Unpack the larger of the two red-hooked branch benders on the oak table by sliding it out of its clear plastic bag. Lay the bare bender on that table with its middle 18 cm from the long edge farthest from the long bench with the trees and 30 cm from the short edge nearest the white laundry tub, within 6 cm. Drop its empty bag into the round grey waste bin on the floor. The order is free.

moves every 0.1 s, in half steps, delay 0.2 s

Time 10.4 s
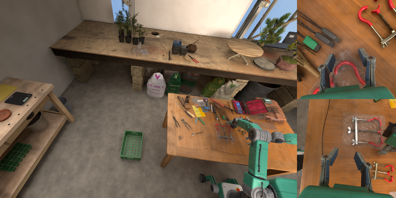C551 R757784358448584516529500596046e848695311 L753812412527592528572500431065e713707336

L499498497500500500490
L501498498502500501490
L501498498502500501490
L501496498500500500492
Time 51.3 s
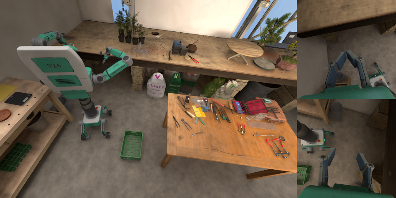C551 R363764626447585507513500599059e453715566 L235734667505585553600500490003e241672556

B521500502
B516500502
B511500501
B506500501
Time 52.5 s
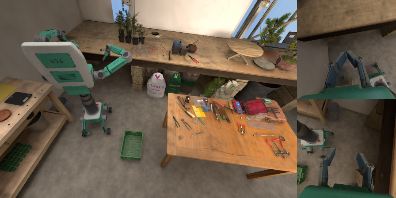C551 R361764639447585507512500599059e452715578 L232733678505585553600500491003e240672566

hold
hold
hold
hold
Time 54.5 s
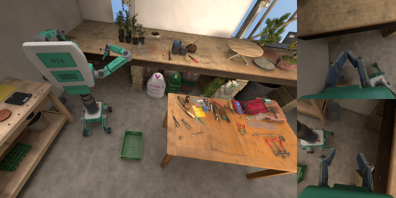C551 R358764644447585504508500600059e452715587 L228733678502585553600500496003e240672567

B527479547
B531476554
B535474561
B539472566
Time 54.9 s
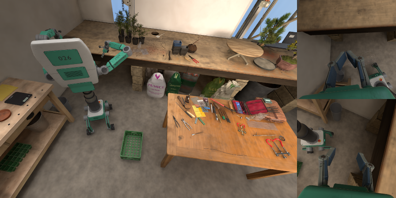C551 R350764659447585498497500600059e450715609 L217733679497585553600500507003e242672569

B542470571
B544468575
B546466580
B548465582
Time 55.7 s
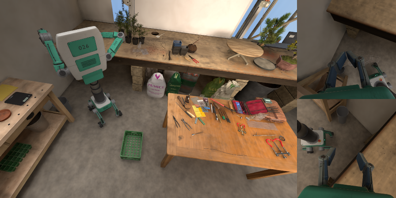C551 R305764708453585476455500589059e418715701 L176733669474585546588500548003e245672579

B551464586
B550465584
B548466582
B546467579
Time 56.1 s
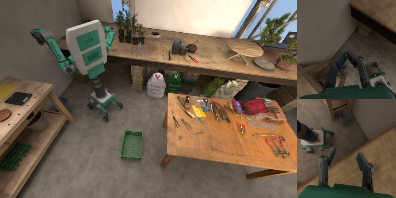C551 R271764725460585465434500575059e381715747 L156733655464585539573500569003e244672585

B544468576
B541469571
B538472565
B535474559
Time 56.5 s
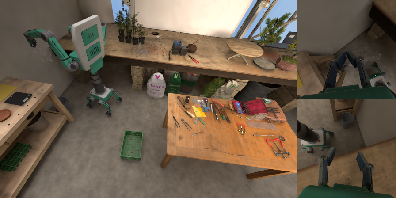C551 R236764732469585457419500558059e338715780 L140733638456585529555500583003e243672590

B531477554
B526480547
B522483540
B518485532
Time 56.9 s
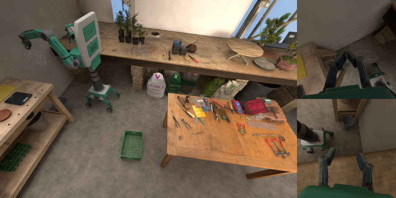C551 R211764733477585452410500544059e301715798 L132734624452585521541500591003e241672594

B514488524
B509492516
B505496508
hold
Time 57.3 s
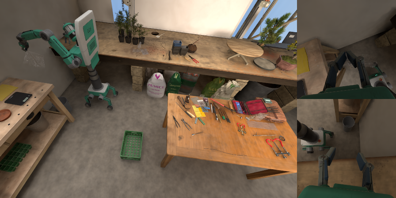C551 R197764732481585450407500536059e280715805 L128734617450585517533500595003e239672596

hold
hold
hold
hold
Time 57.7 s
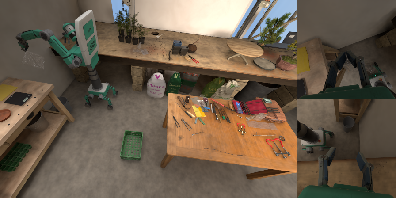C551 R196764731481585450406500535059e276715806 L128733616450585517532500595003e239672596

hold
hold
hold
hold
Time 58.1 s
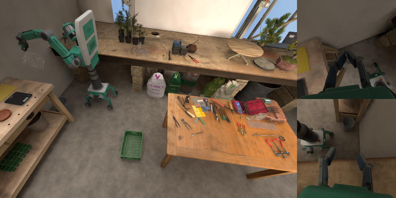C551 R196764732481585450406500535059e277715806 L128733616450585517532500595003e239672597

hold
hold
hold
hold
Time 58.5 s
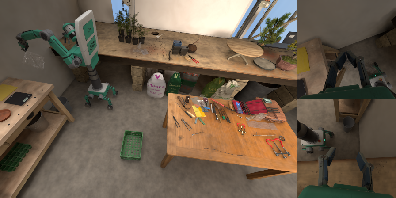C551 R196764732481585450406500535059e277715806 L128733616450585517532500595003e239672597

hold
hold
hold
hold
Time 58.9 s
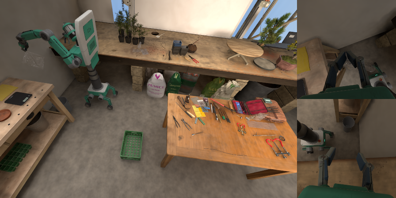C551 R196764732481585450406500535059e277715806 L128733616450585517532500595003e239672597

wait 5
L503516495
L504538493498498499500
L505568489496496500500
L506588488496494500500
L507602486496494500500
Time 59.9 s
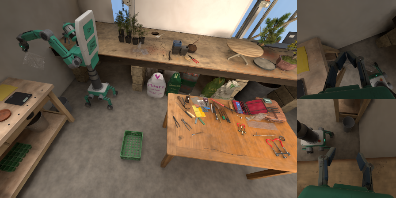C551 R196764732481585450406500535059e277715806 L128737615450585516531500595003e238673597

L506606483494494499500
L506608483494496499500
L507606486494496499500
L507608486496494500500
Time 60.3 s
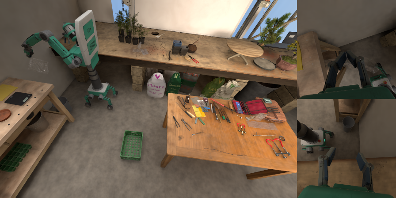C551 R196764732481585450406500535059e277715806 L129758613450586511528504596003e234676600

L507608486496494500500
L508608484494494499500
L508606484494494499500
L506606483496494500500
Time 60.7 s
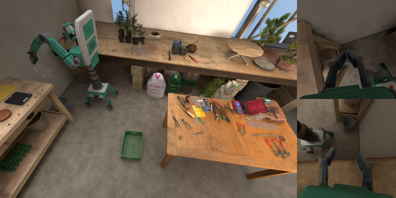C551 R196764732481585450406500535059e277715806 L130781610450587506524507597003e225683603

L506606483496496500500
L506606480495496497500
L504606479495494497500
L502606479496494500500
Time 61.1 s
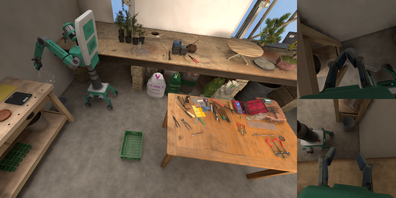C551 R196764732481585450406500535059e277715806 L131804607451587501521511597003e215694605

L504606475496496500500
L503606472496496500500
L503604472496496498500
L501604471496496498500e460590486
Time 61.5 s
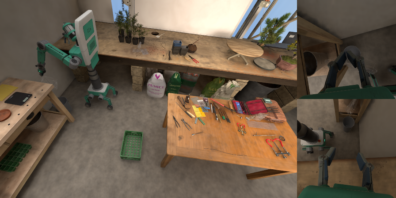C551 R196764732481585450406500535059e277715806 L131827603452588496517514597003e205709606

L499604466496496498500e463596481
L499602463e471594483
L499602463496498498500e476600485
L499602463496496498500e482602486
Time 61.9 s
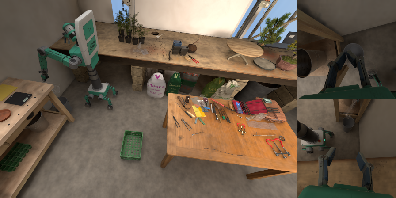C551 R196764732481585450406500535059e277715806 L131852596454589491515517597003e195732602

L498602465e488608489
L498594470498498499500e496602491
L499586475e502598496
L499576484e507592504
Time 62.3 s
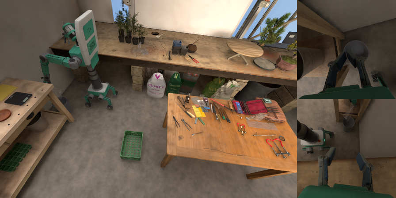C551 R196764732481585450406500535059e277715806 L130872590456589489513519597003e192748600

L502570492e512584506
L501562498499498502500e516580508
L501560498
L503556499
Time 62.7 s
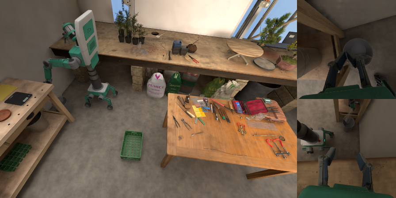C551 R196764732481585450406500535059e277715806 L130889586456589488513519597003e193766599

L503544499
L503522499
hold
L501496498
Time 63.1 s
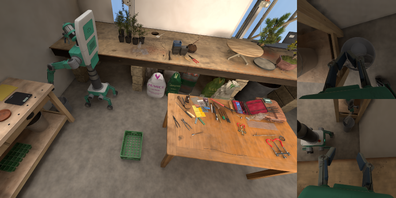C551 R196764732481585450406500535059e277715806 L130901586456589487512520597003e197781600

hold
hold
hold
hold
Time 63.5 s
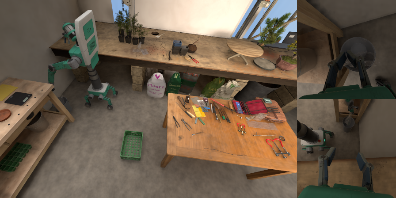C551 R196764732481585450406500535059e277715806 L129903586456589487512520597003e198782600

hold
hold
hold
hold
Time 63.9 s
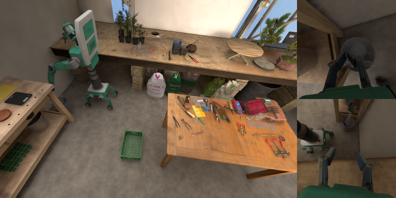C551 R196764732481585450406500535059e277715806 L129903586456589487512520597003e198782600

hold
hold
hold
hold
hold
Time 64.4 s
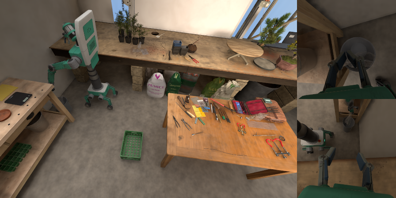C551 R196764732481585450406500535059e277715806 L129903586456589487512520597003e198782600

hold
hold
hold
hold
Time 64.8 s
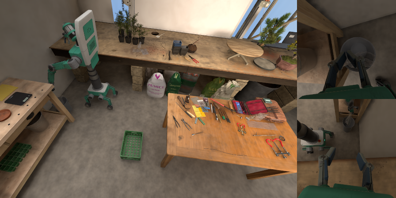C551 R196764732481585450406500535059e277715806 L129903586456589487512520597003e198782600

hold
hold
hold
hold
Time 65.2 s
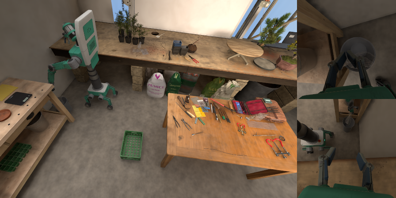C551 R196764732481585450406500535059e277715806 L129903586456589487512520597003e198782600

hold
hold
hold
hold
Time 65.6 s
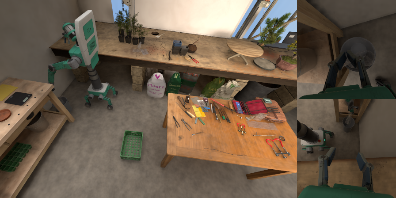C551 R196764732481585450406500535059e277715806 L129903586456589487512520597003e198782600

hold
hold
hold
hold
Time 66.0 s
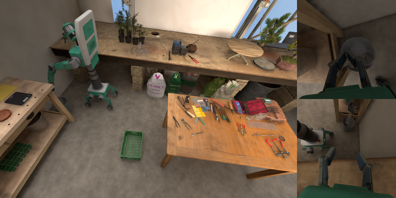C551 R196764732481585450406500535059e277715806 L129903586456589487512520597003e198782600

hold
hold
hold
hold
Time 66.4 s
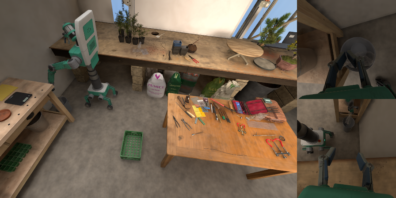C551 R196764732481585450406500535059e277715806 L129903586456589487512520597003e198782600

hold
hold
L503496499500500500540
L503496499500500500540
L501496498500500500540
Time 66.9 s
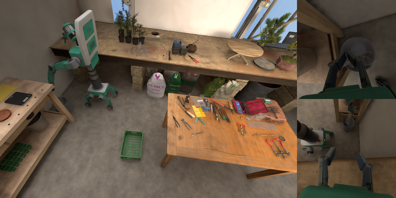C551 R196764732481585450406500535059e277715806 L129903586456589487512520597003e198782600

L502496496500500500540
L504496497500500500540
L504496497500500500527
hold
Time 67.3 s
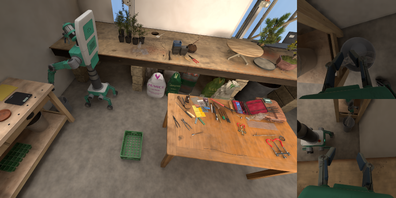C551 R196764732481585450406500535059e277715806 L129902586456589487512520597044e198782600

hold
hold
L504482502
L504462506500500500505
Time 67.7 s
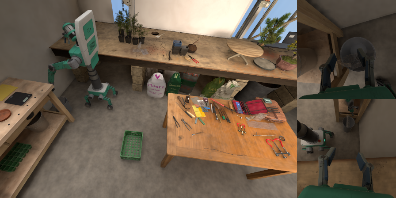C551 R196764732481585450406500535059e277715806 L129902586456589487512520597058e198782600

L502436514
L505422521500500500503
L506408523
L507406522
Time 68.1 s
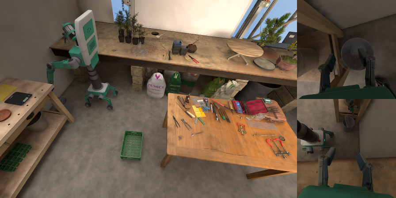C551 R196764732481585450406500535059e277715806 L130896588456589487512520597063e196774601

L505408521
L505418521501500498504
L503436515
L503454511
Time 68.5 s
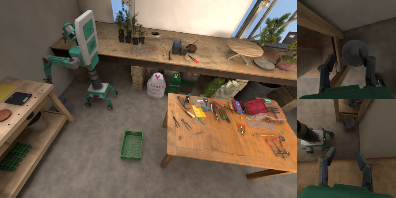C551 R196764732481585450406500535059e277715806 L130877593456589487512520597066e194754605

L504476505
hold
L502498496
hold
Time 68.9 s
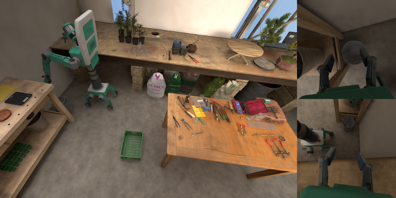C551 R196764732481585450406500535059e277715806 L131867596456589487512520597070e195744608

hold
hold
hold
hold
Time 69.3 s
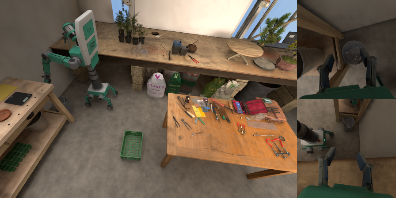C551 R196764732481585450406500535059e277715806 L131867596456589487512520597070e195744608

hold
hold
hold
hold
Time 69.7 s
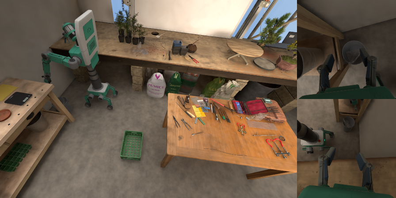C551 R196764732481585450406500535059e277715806 L131867596456589487512520597070e195744608

hold
hold
hold
hold
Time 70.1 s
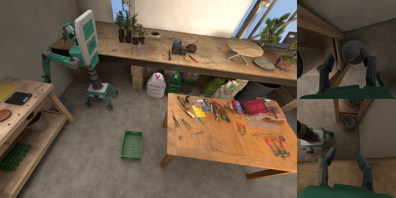C551 R196764732481585450406500535059e277715806 L131867596456589487512520597070e195744608

hold
hold
hold
hold
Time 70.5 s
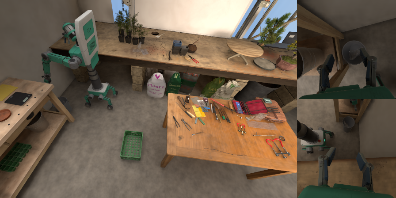C551 R196764732481585450406500535059e277715806 L131867596456589487512520597070e195744608

hold
hold
hold
hold
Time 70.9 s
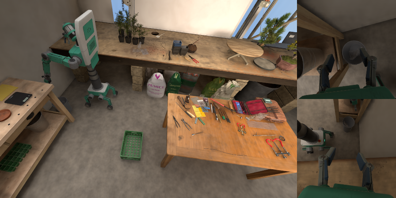C551 R196764732481585450406500535059e277715806 L131867596456589487512520597070e195744608

hold
hold
hold
hold
